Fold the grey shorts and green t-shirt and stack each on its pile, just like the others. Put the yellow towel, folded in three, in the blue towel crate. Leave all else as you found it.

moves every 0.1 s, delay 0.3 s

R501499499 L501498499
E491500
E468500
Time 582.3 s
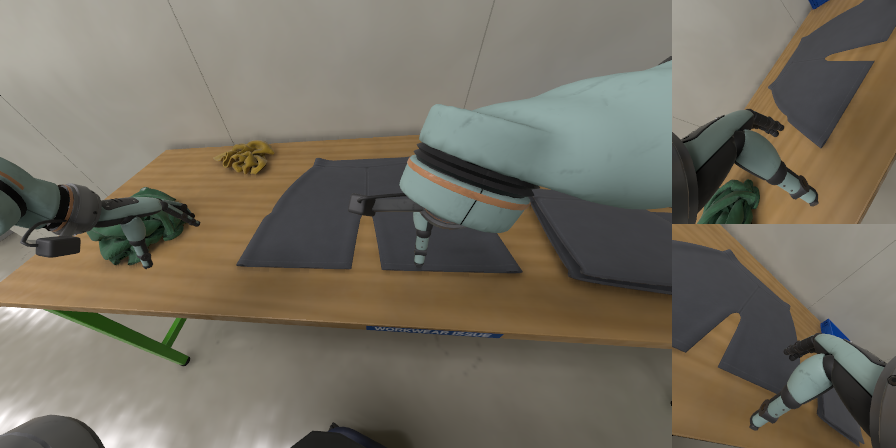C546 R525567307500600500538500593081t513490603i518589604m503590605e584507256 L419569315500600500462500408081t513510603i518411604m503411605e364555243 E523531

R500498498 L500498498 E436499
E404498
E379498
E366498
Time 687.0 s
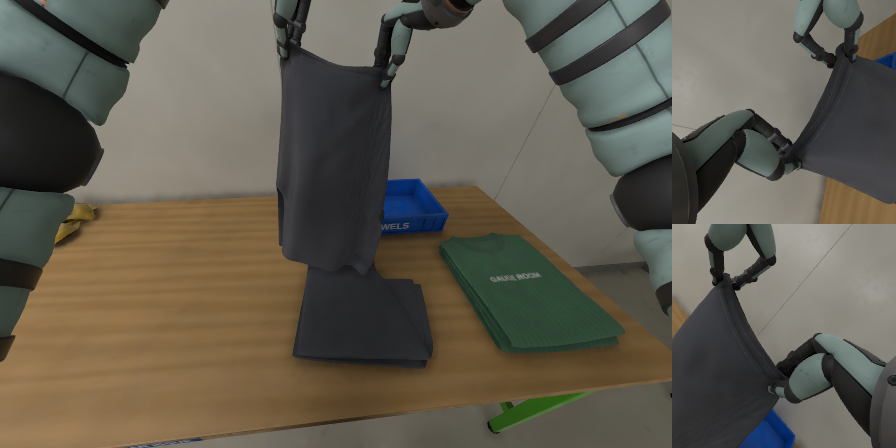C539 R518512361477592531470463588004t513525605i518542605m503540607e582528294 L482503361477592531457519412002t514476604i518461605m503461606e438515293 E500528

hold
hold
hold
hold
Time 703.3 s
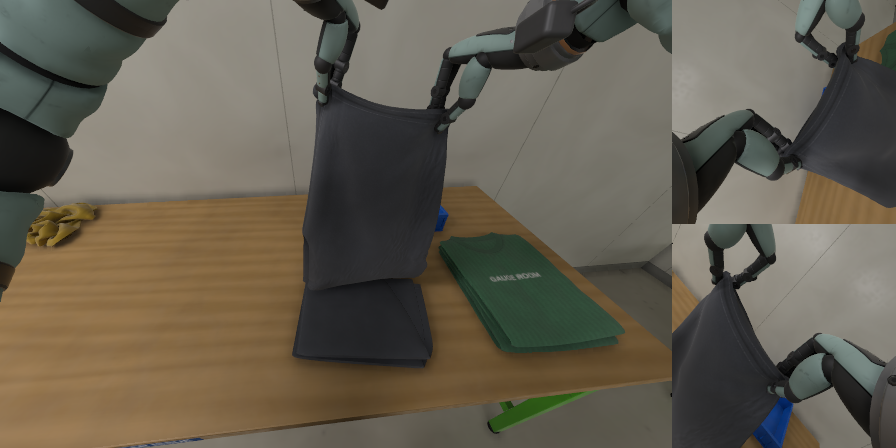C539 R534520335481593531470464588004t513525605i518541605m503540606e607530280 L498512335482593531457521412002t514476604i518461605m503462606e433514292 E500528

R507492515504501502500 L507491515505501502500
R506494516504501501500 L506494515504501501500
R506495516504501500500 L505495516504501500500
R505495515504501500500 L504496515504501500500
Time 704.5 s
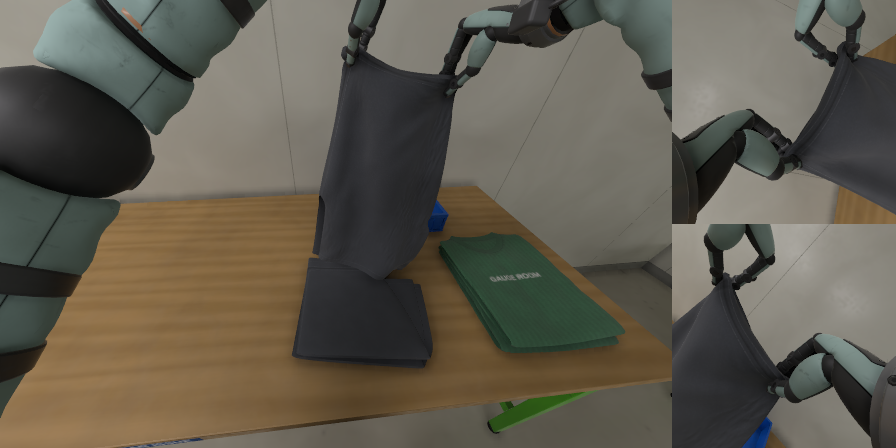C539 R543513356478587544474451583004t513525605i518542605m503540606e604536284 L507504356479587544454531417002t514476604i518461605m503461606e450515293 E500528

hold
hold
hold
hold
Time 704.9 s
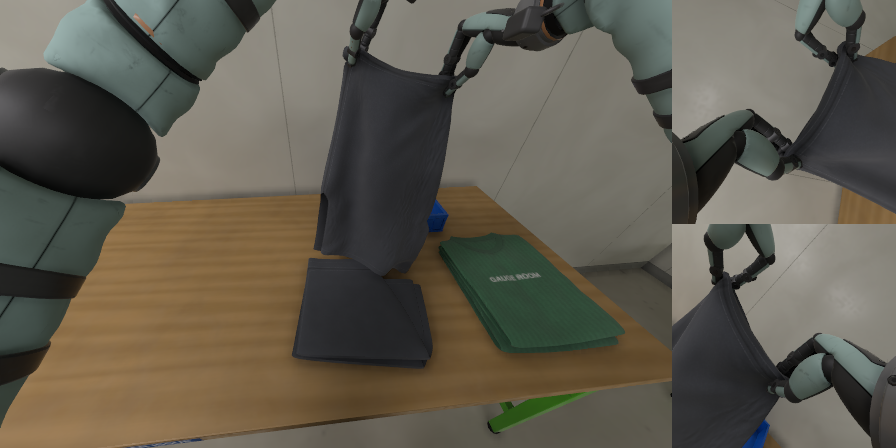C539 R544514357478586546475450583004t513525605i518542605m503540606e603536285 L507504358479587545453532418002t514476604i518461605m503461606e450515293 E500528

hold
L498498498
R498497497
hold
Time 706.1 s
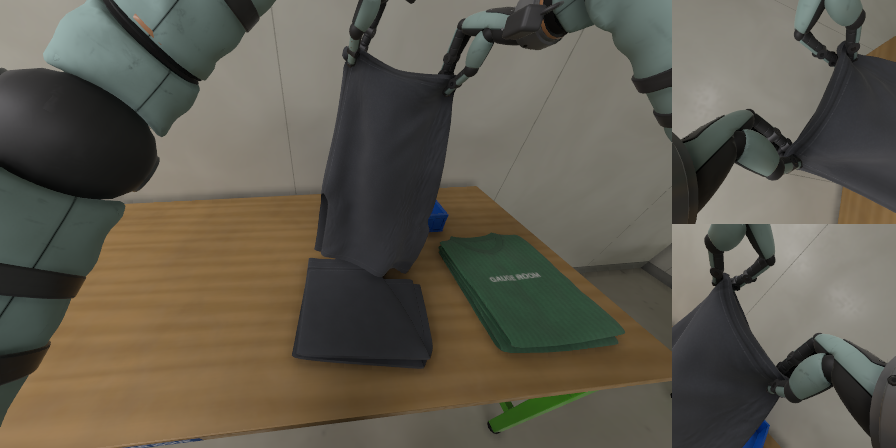C539 R543513357478586546475450583004t513525605i518542605m503540606e603536285 L507504358479587545453532418002t514476604i518461605m503461606e450515293 E500528

hold
hold
hold
hold
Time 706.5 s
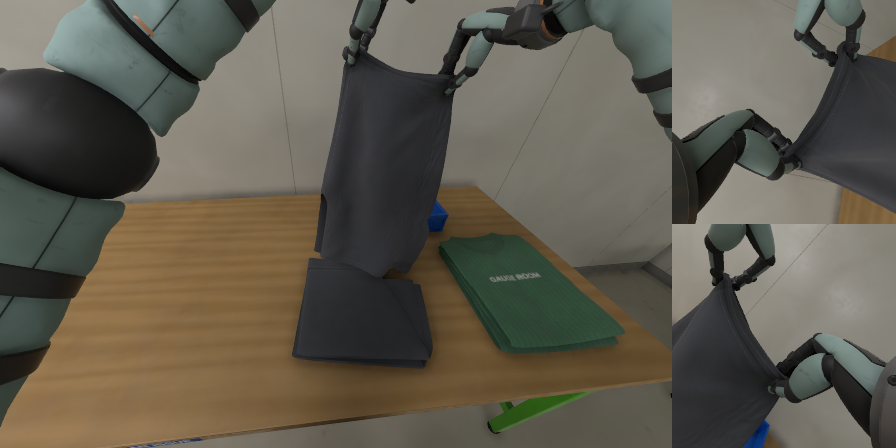C539 R543513357478586546475450583004t513525605i518542605m503540606e603536285 L507504358479587545453532418002t514476604i518461605m503461606e450515293 E500528

hold
hold
hold
hold
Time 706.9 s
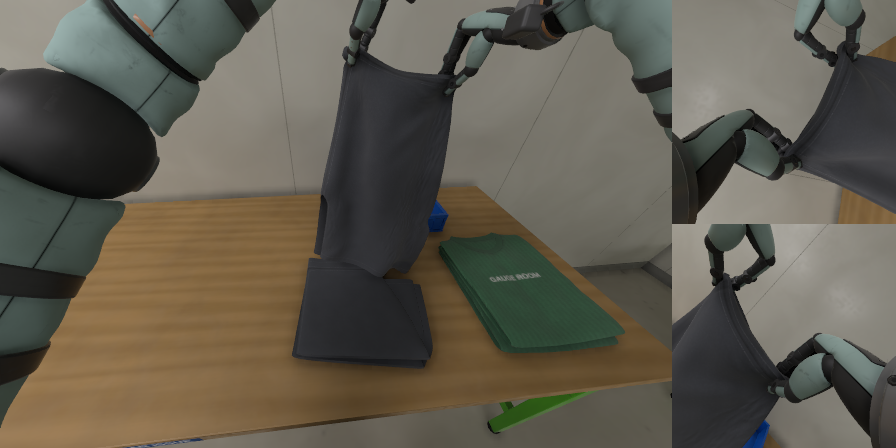C539 R543513357478586546475450583004t513525605i518542605m503540606e603536285 L507504358479587545453532418002t514476604i518461605m503461606e450515293 E500528

hold
hold
hold
hold
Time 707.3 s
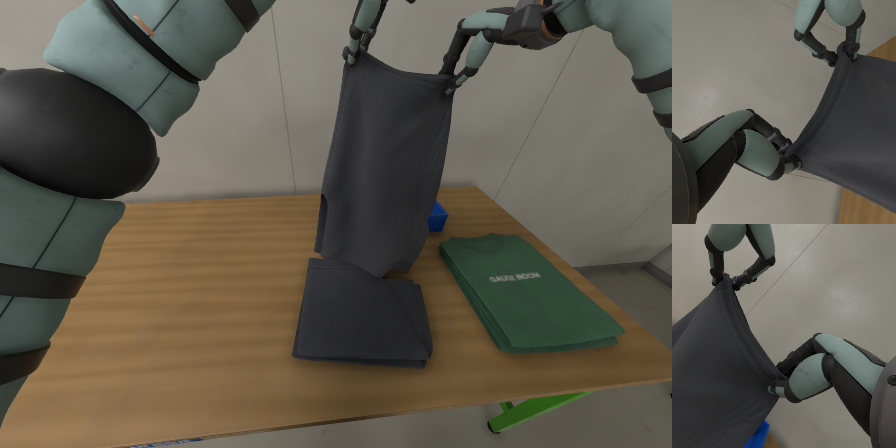C539 R543513357478586546475450583004t513525605i518542605m503540606e603536285 L507504358479587545453532418002t514476604i518461605m503461606e450515293 E500528

hold
R499501495 L499501495
R499503492499500499500 L499504492499500499500
R499504490498499499500 L498505490
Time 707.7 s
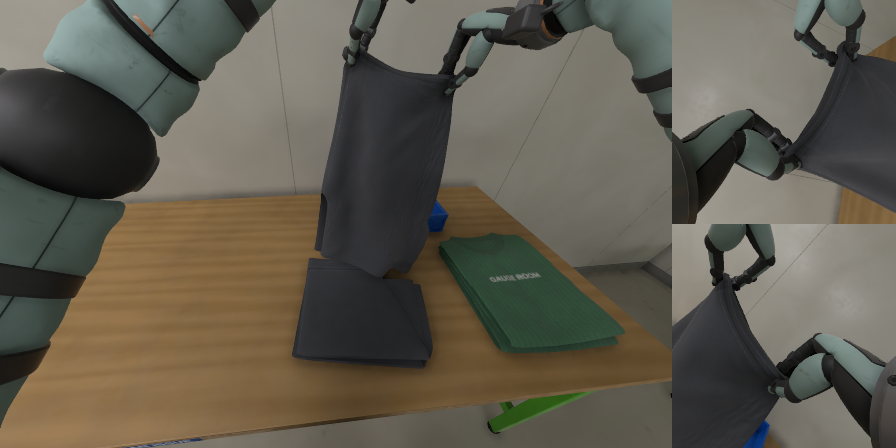C539 R543513357478586546475450583004t513525605i518542605m503540606e603536285 L507504358479587545453532418002t514476604i518461605m503461606e450515293 E500528

R498505489498499499500 L498506489498500499500
R498506488 L497507488
R498506488498500499500 L498507487498499499500
R498506487497499499500 L498508486497499499500
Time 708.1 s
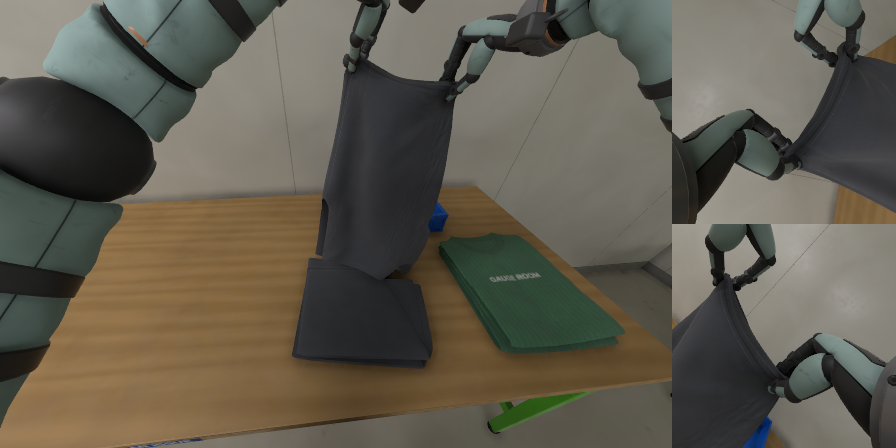C539 R543516354479587544474452584004t513525605i518542605m503540606e605537284 L507507355480587544453531417002t514476604i518461605m503461606e448516294 E500528

R497507485497499499500 L497509485497500499500
R497508484497499499500 L496510484497500499500
R497509484497499498500 L496511483497499499500
R496509483497500498500 L495511482497499499500
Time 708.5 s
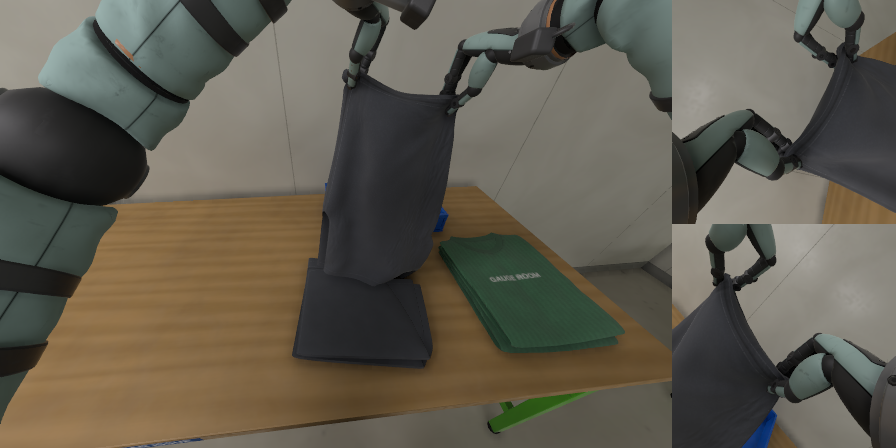C539 R543520349480589541472455585004t513525605i518541605m503540606e607537282 L507511350481589541455529416002t514476604i518461605m503461606e445518295 E500528

R495508482497500498500 L495512481496500498500
R494508482497499498500 L493511481496500498500
R493508481496499497500 L492511482496499498500
R492508481496499497500 L492511482496499497500
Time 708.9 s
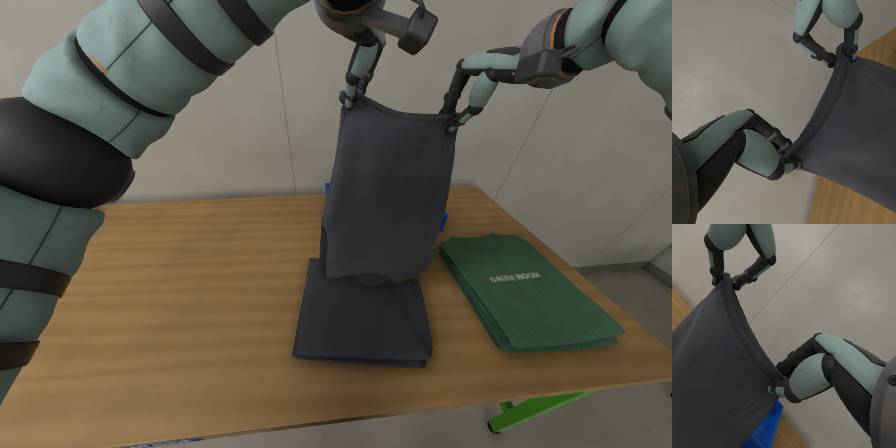C539 R542525342482591537471459587004t513525605i518541605m503540606e610537279 L506517343482591537456526414002t514476604i518461605m503461606e440520295 E500528

R491507482497499498500 L491511481497499497500
R491507482497499498500 L490511481497500498500
R491508481496500497500 L490511482496500498500e487505500
R491508482496500497500 L490511483496499497500e487506500
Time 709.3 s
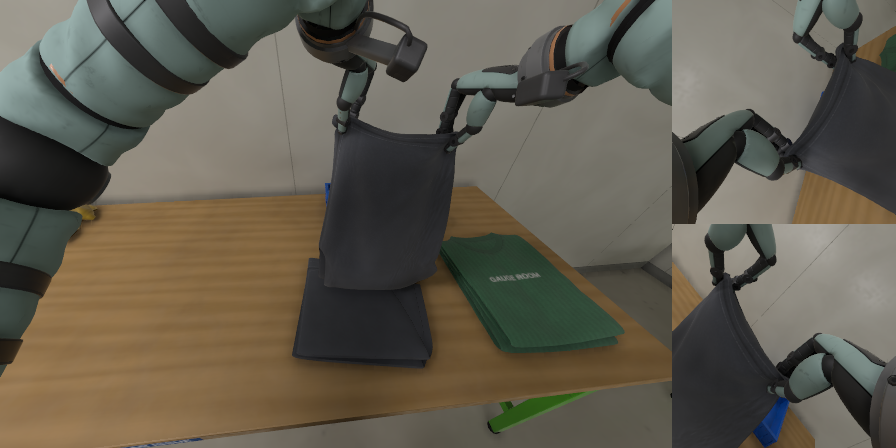C539 R539529334485594532468465588004t513525605i518541605m503540606e612535277 L503523335485594532457523413002t514476604i518461605m503462606e434520296 E500528

R491507483497499498500 L490510482496499497500
R490508482497499498500 L490511482496500498500
R491508482496499497500 L490511483496500498500
R491509483496500497500 L490512483496499498500
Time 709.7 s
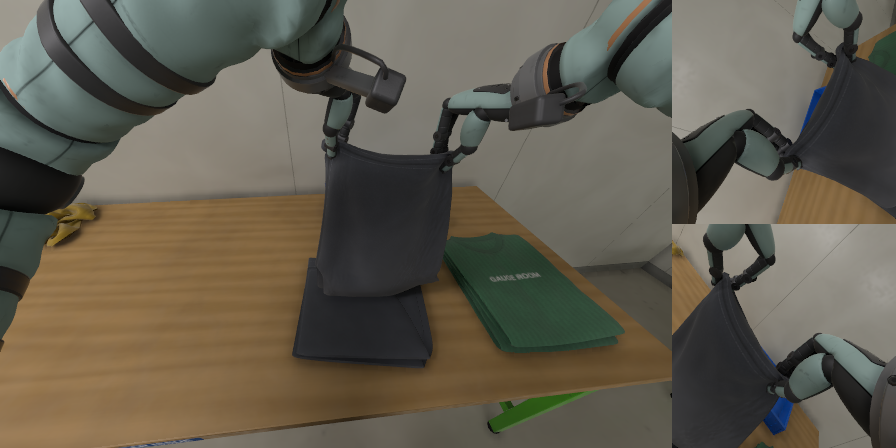C539 R536533327488596527467471590004t513524605i518541605m503540606e612533276 L499529327489595528459521411002t514476604i518461605m503462606e427521295 E500528

R490508483496500498500 L490512483496499498500
R489508483496499498500 L490512483496500497500
R489508483496499497500 L489512484496500497500
R490509484496500497500 L489512484496500498500
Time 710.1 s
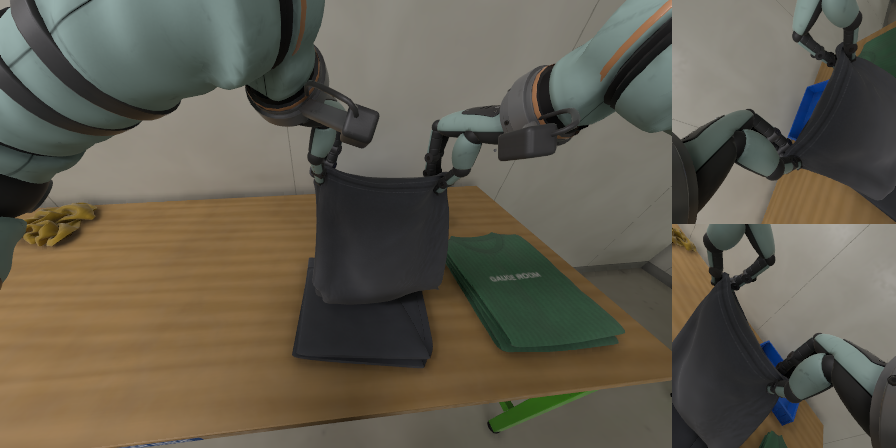C539 R532538319492597522465476591003t513524605i518541605m503540606e611531276 L495535320492597522460517410002t514476604i518461605m503462606e420522293 E500528

R490509484496500498500 L489512484496500498500e486509498
R490509484496500498500 L490513484496500497500e488512499
R490510484496500497500 L491514484496500498500
R492511485497500497500 L491514485496500498500
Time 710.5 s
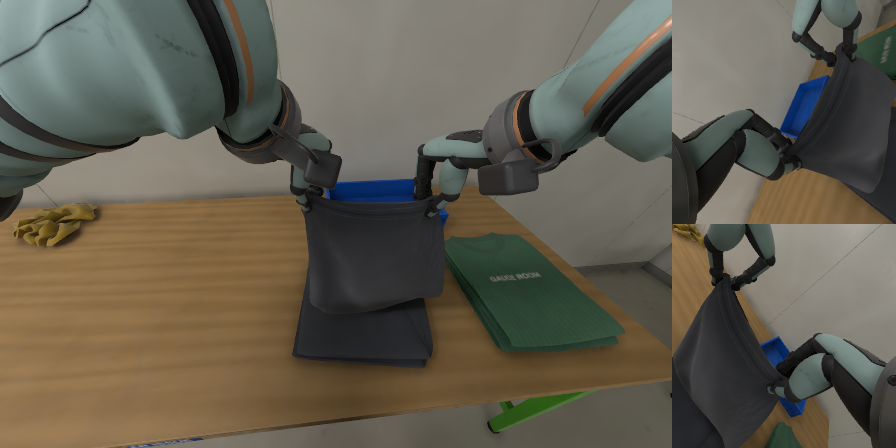C539 R528543312496599517464483592003t513524605i518541605m503540606e609528277 L491541313496598517461514409002t514476604i518461605m503462606e413523291 E500528

R493512486496499498500 L492514486496500498500
R493512487496499499500 L494514487496500499500
R494512487496500499500 L495514488496499500500
R495513488496500500500e496505506 L495513489496499500500
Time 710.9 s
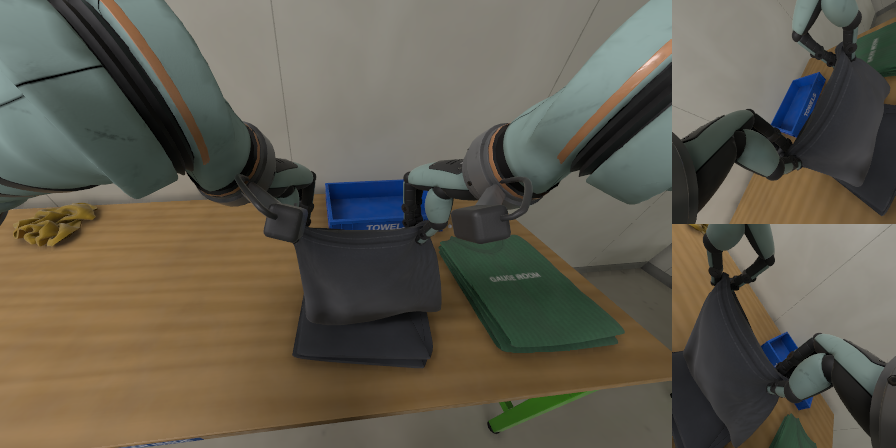C539 R525549306500599512463489592003t513524605i518541605m503540606e606525279 L487549306500599512461511408002t514476604i518461605m503462606e408527290 E500528

R496513489497500500500e497507506 L496513489497500500500
R497512491497500500500 L496512490497500500500
R497512492497500500500 L496511492497500500500
R497511492497500500500 L497510493497500500500
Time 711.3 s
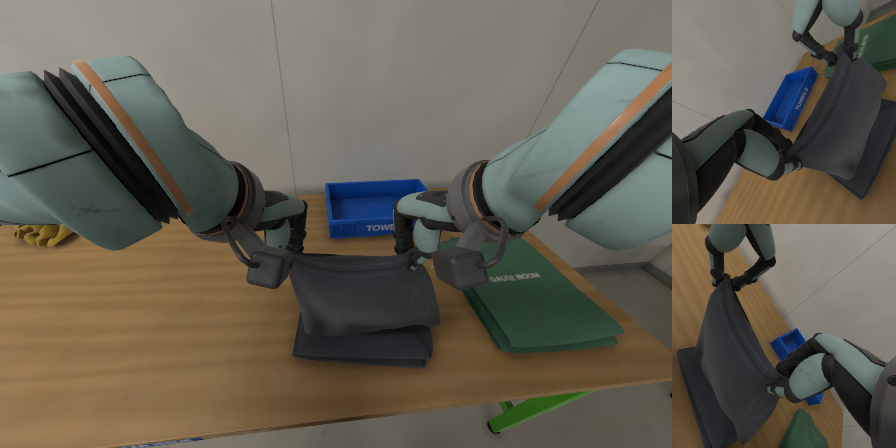C539 R522555301500600506463495593003t513524605i518541605m503539606e604526281 L485556301500600506462506408002t514476604i518461604m503462606e404530289 E500528

R497510493 L498510493
R498508494498500500500 L498508493498500500500
R499507494498500500500 L498506495
L499503497
